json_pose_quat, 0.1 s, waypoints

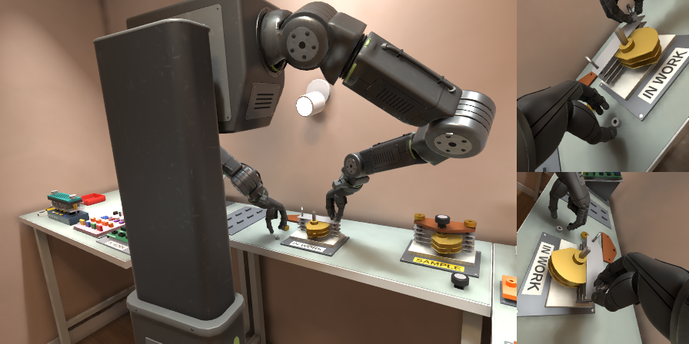R 394 -160 81, 0 0 -100, 61 79 0, 7, tips 13 29 104, 20 49 105, 5 48 105, -8 36 48, -18 35 44. L 350 23 39, 0 0 -100, -92 39 0, 29, tips 13 -19 104, 20 -61 105, 5 -60 105, -8 -34 55, -18 -33 49. Base. Camera -497 -403 425, 85 48 -20, 47 -88 -8
{"right": {"position": [0.394, -0.160, 0.081], "rotation": [0.001, 0.325, 0.946, 0.001], "gripper": 0.007, "thumb": [0.013, 0.029, 0.104], "index": [0.020, 0.049, 0.105], "middle": [0.005, 0.048, 0.105], "ring": [-0.008, 0.036, 0.048], "little": [-0.018, 0.035, 0.044]}, "left": {"position": [0.350, 0.023, 0.039], "rotation": [0.002, 0.554, -0.833, -0.001], "gripper": 0.029, "thumb": [0.013, -0.019, 0.104], "index": [0.020, -0.061, 0.105], "middle": [0.005, -0.060, 0.105], "ring": [-0.008, -0.034, 0.055], "little": [-0.018, -0.033, 0.049]}, "base": [0.000, 0.000, 0.000]}

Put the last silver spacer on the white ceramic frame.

{"right": {"position": [0.394, -0.160, 0.080], "rotation": [0.001, 0.323, 0.946, 0.001], "gripper": 0.000, "thumb": [0.013, 0.036, 0.102], "index": [0.020, 0.045, 0.104], "middle": [0.005, 0.046, 0.104], "ring": [-0.008, 0.036, 0.047], "little": [-0.018, 0.035, 0.043]}, "left": {"gripper": 0.026, "thumb": [0.013, -0.021, 0.104], "index": [0.020, -0.058, 0.105], "middle": [0.005, -0.058, 0.105]}}
